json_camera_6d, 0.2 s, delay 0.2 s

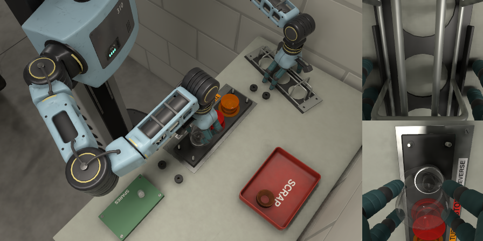R 57 29 927, 6 49 87, -74 -56 36, 39, tips 19 -27 131, 19 29 131, -19 30 131, -19 -29 131. L 355 -160 1123, 5 49 87, -84 49 -23, 107, tips 19 62 131, 19 -62 131, -19 -62 131, -19 62 131. Base. Camera 927, -5 -50 -87
{"right": {"position": [0.057, 0.029, 0.927], "rotation": [-0.666, 0.668, -0.332, -0.744, -0.561, 0.364], "gripper": 0.039, "thumb": [0.019, -0.027, 0.131], "index": [0.019, 0.029, 0.131], "middle": [-0.019, 0.030, 0.131], "ring": [-0.019, -0.029, 0.131]}, "left": {"position": [0.355, -0.160, 1.123], "rotation": [0.545, 0.714, -0.439, -0.837, 0.495, -0.234], "gripper": 0.107, "thumb": [0.019, 0.062, 0.131], "index": [0.019, -0.062, 0.131], "middle": [-0.019, -0.062, 0.131], "ring": [-0.019, 0.062, 0.131]}, "base": [0.000, 0.000, 0.000]}

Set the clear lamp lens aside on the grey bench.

{"right": {"position": [0.118, 0.083, 0.918], "rotation": [-0.665, 0.666, -0.336, -0.744, -0.558, 0.367], "gripper": 0.025, "thumb": [0.019, -0.020, 0.129], "index": [0.019, 0.018, 0.128], "middle": [-0.019, 0.016, 0.128], "ring": [-0.019, -0.016, 0.128]}, "left": {"position": [0.355, -0.160, 1.123], "rotation": [0.545, 0.714, -0.439, -0.837, 0.495, -0.233], "gripper": 0.108, "thumb": [0.019, 0.062, 0.131], "index": [0.019, -0.062, 0.131], "middle": [-0.019, -0.061, 0.131], "ring": [-0.019, 0.061, 0.131]}, "base": [0.000, 0.000, 0.000]}
